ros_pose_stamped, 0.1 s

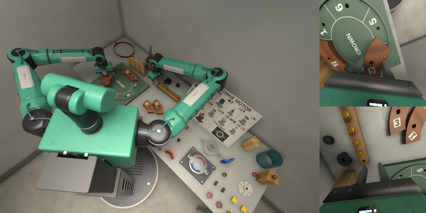R 554 -200 85, 0 1 -100, -76 65 1, 33. L 551 149 96, 1 0 -100, -27 96 0, 49. Base. Camera -146 -245 1015, 47 0 -88, 8 -100 4
right_pose: {position: {x: 0.5536, y: -0.2002, z: 0.0854}, orientation: {x: -0.419, y: 0.908, z: 0.004, w: 0.002}}
right_gripper: {position: 0.0331}
left_pose: {position: {x: 0.5508, y: 0.1490, z: 0.0960}, orientation: {x: -0.134, y: 0.991, z: -0.001, w: 0.003}}
left_gripper: {position: 0.0487}
base: {forward: 0.0000, left: 0.0000, turn_left: 0.000}

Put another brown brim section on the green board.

right_pose: {position: {x: 0.5524, y: -0.2415, z: 0.0829}, orientation: {x: -0.420, y: 0.908, z: 0.003, w: 0.001}}
left_pose: {position: {x: 0.5214, y: 0.1073, z: 0.0958}, orientation: {x: 0.079, y: 0.997, z: -0.001, w: -0.002}}
left_gripper: {position: 0.0389}
base: {forward: -0.0001, left: 0.0000, turn_left: 0.000}
